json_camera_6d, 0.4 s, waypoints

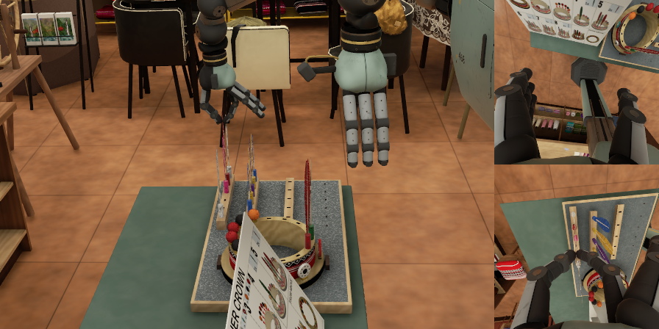R -63 -121 1791, 10 89 44, 99 -5 -12, 0, tips 0 -10 145, 23 103 129, 0 7 147, -23 102 129. L 177 -46 1111, 5 89 45, -5 -45 89, 126, tips 0 76 145, 23 -74 147, 0 -74 147, -23 -74 147. Base. Camera 1727, -5 -89 -45
{"right": {"position": [-0.063, -0.121, 1.791], "rotation": [0.085, -0.451, 0.888, 0.991, -0.052, -0.121], "gripper": 0.000, "thumb": [0.000, -0.010, 0.145], "index": [0.023, 0.103, 0.129], "middle": [0.000, 0.007, 0.147], "ring": [-0.023, 0.102, 0.129]}, "left": {"position": [0.177, -0.046, 1.111], "rotation": [-0.998, 0.067, -0.020, -0.048, -0.449, 0.892], "gripper": 0.126, "thumb": [0.000, 0.076, 0.145], "index": [0.023, -0.074, 0.147], "middle": [0.000, -0.074, 0.147], "ring": [-0.023, -0.074, 0.147]}, "base": [0.000, 0.000, 0.000]}

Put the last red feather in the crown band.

{"right": {"position": [-0.062, -0.146, 1.778], "rotation": [0.085, -0.451, 0.889, 0.991, -0.052, -0.121], "gripper": 0.000, "thumb": [0.000, 0.013, 0.130], "index": [0.023, 0.092, 0.138], "middle": [0.000, -0.029, 0.121], "ring": [-0.023, 0.093, 0.137]}, "left": {"position": [0.177, -0.046, 1.111], "rotation": [-0.998, 0.067, -0.020, -0.048, -0.449, 0.892], "gripper": 0.126, "thumb": [0.000, 0.076, 0.145], "index": [0.023, -0.074, 0.147], "middle": [0.000, -0.074, 0.147], "ring": [-0.023, -0.074, 0.147]}, "base": [0.000, 0.000, 0.000]}
